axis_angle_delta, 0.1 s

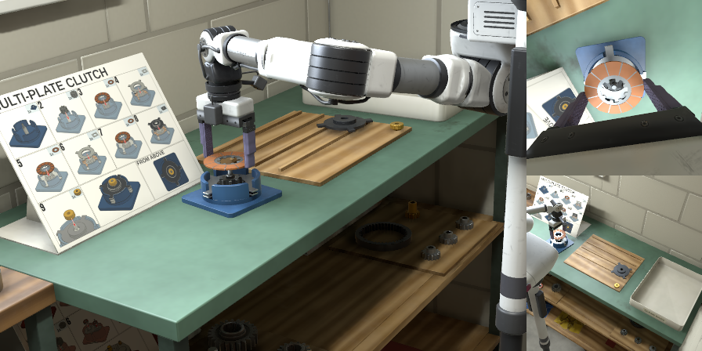R 689 197 91, 0 0 -100, -100 8 -1, 99. Base. Camera -336 1479 649, 56 -76 -35, -82 -58 -6

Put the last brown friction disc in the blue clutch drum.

position: 0.0 0.0 -0.6; gripper: 8.9
base: 0.0 0.0 0.0
